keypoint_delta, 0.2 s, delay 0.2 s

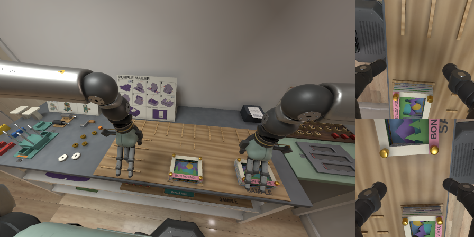R 273 453 231, 1 100 3, -12 3 -99, 69, tips 0 -45 145, 23 102 129, 0 42 146, -23 101 131. L -180 450 276, 1 100 -1, 12 1 99, 69, tips 0 44 145, 23 -102 130, 0 -43 147, -23 -102 130. Base. Camera 604, 0 68 73, 100 0 0

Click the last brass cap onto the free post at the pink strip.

R500501501501499504500499495t500500500i500501500m500500500r500502498 L496502503498500505497499496t500500500i500499499m500500500r500499499 B500500500
